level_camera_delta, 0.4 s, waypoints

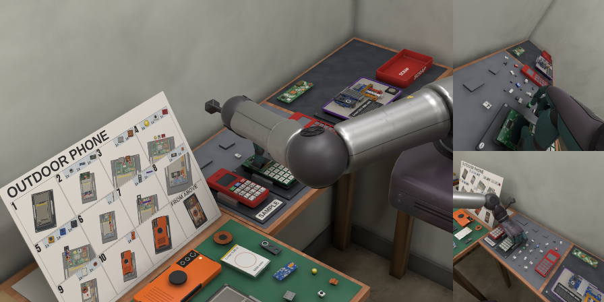R 78 1039 1432, 6 99 9, 62 -11 78, 30, tips 16 16 107, 16 77 108, 6 44 74, -10 40 66, -22 39 60. Base. Camera 1071, -1 58 81, 100 2 0

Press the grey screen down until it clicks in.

R500509500500500500501t500500501i500500500m500500500r500500499l500500500 B500500500
